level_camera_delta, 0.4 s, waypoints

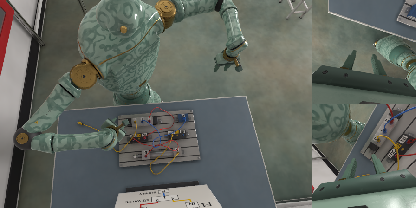R -177 949 231, 7 85 53, 76 30 -58, 46. L 372 885 525, 1 100 -1, -99 0 -15, 46. Base. Camera 1904, 2 94 34, 100 -2 0

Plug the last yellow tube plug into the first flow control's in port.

R412489505501531552500 L500500500 B500500500
